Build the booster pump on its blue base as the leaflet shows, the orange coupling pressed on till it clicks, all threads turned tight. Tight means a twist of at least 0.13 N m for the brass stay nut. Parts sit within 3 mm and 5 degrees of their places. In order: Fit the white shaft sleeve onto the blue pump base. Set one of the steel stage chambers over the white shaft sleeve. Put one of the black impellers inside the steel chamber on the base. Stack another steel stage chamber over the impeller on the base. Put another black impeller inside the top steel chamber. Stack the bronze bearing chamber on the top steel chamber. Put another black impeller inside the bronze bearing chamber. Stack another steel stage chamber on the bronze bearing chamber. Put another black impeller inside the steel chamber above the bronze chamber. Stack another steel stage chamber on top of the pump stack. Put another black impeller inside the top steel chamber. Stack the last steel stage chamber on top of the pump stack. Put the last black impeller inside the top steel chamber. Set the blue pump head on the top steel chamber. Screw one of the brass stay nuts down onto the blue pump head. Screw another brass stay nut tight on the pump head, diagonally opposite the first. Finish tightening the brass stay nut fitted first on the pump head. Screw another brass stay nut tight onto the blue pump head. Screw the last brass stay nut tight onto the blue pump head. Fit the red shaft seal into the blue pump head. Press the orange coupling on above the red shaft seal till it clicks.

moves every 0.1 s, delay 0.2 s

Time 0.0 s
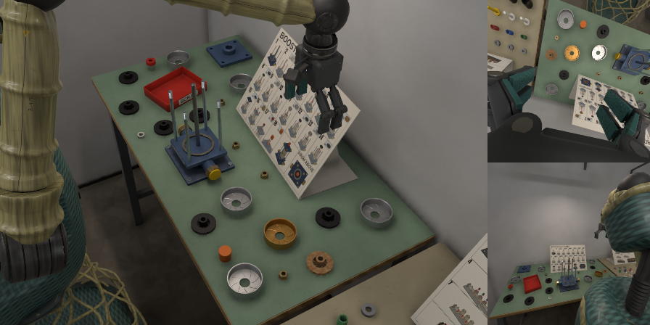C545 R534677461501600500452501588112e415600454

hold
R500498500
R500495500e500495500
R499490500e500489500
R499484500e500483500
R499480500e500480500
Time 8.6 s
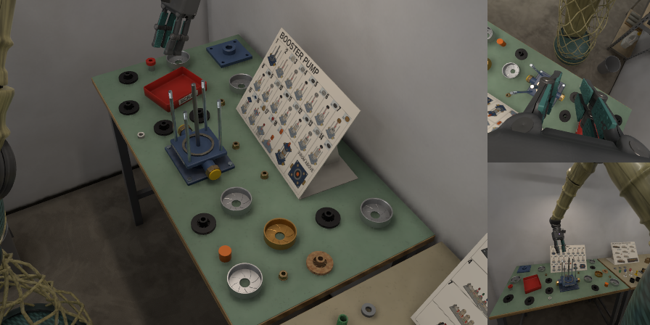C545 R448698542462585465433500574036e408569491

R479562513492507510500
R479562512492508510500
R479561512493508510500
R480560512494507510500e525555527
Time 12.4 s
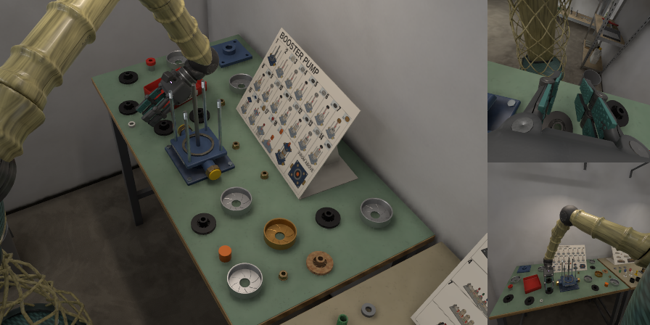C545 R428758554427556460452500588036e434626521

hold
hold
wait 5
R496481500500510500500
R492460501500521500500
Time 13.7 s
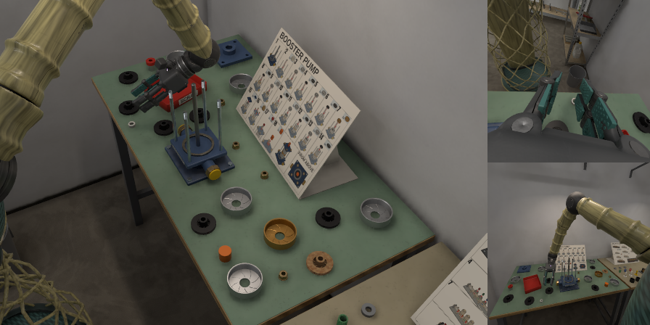C545 R424736555418556491489500599036e436602508

R486446500500531501500e490442454
R483459500500529501500
R480488500500528501500
R481518500500528500500e512495487
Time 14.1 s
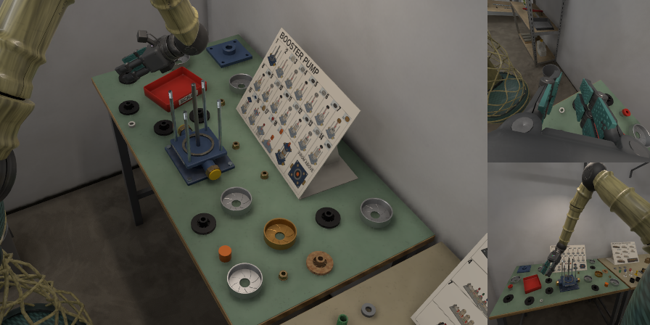C545 R418714555423556529535500594036e432576488

R490540501500527500500e524515500
R499550501500527500500e533528508
R501552500500526500500e538537510
R501550500500525500500e527539517
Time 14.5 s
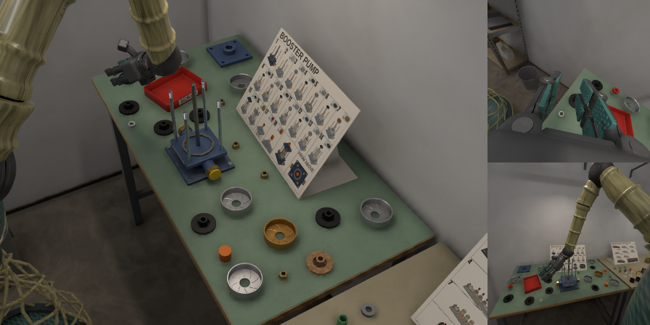C545 R413730555443556560573500569036e441580487

R502550500500525500500e507540531
R501553502500526499500
R501558504500527498500
R500553509500521498500
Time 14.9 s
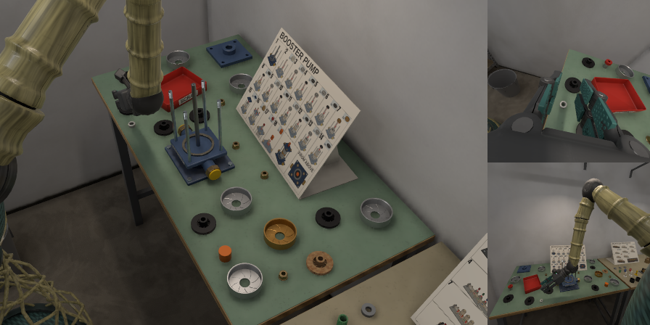C545 R413748556465556575591501542036e446597498

R497542516500510499500
R496530518
R496521514
R497512508
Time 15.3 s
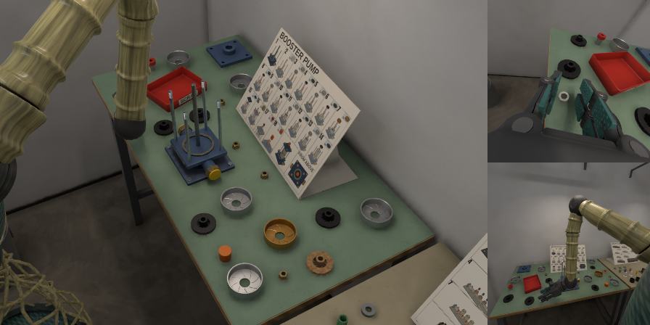C545 R412767561480556580597500524036e442616511

hold
hold
hold
R500500501500500500476
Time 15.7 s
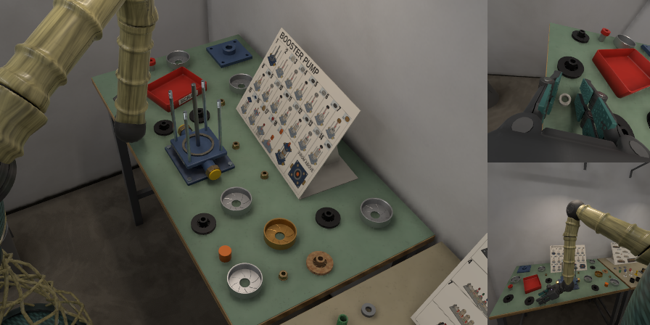C545 R412770563480556580597500524036e442619513

hold
hold
hold
R500499500
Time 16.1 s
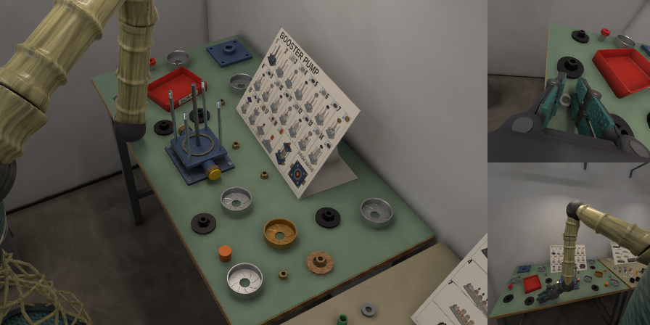C545 R412770564480556580597500524020e442619513

R500487499
R501470497
R505455490500499500500
R510446482500497500500
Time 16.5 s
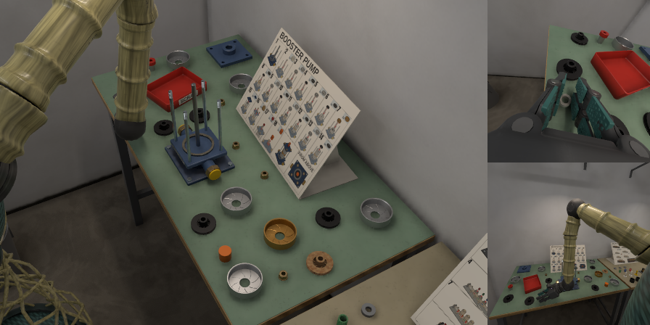C545 R412761563480556580597500524020e441613511

R515441475500496500500e509442454
R517441471500495500500e511443446
R518441470500495501500e513445438
R518441470500495501500e514448431
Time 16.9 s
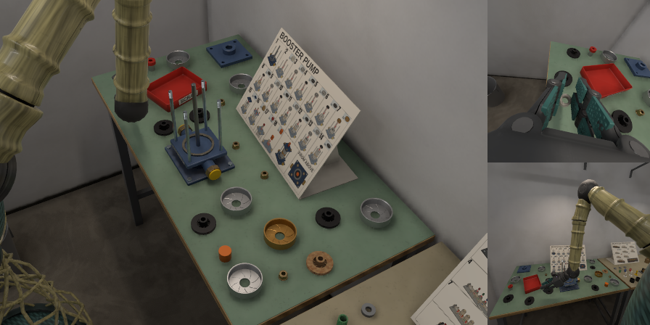C545 R418740553477556579596499529020e444589492

R518441469500495500500
R519442468500495500500
R525448466500495500500
R533457462500494501500e523479407
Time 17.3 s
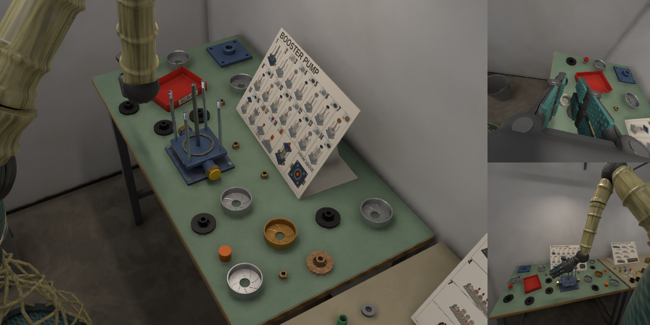C545 R427712538470556577593500536020e449567461

R543471460500494501500e524491417
R550486460500495500500e519499437
R553494469500495500500e510500463
R552496479499496500500e502499486
